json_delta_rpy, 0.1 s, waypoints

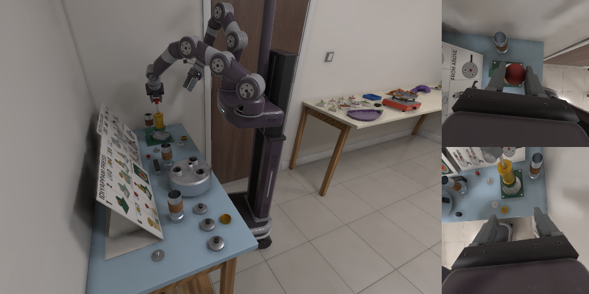R 299 -333 316, 53 16 -83, 28 -96 -1, 75. L 496 -254 271, 6 -56 -83, -99 -11 0, 40. Base. Camera 376 1037 690, -19 -84 -52, -98 21 2

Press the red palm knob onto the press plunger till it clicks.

{"right": {"position": {"x": 0.3, "y": -0.1, "z": -0.1}, "rotation": {"roll": -0.1, "pitch": 0.0, "yaw": 0.0}}, "left": {"position": {"x": -0.3, "y": -0.4, "z": -29.5}, "rotation": {"roll": 0.0, "pitch": 0.0, "yaw": 0.2}, "grip": 0.30}, "base": {"forward": 0.0, "left": -0.2, "turn_left": 0.0}}
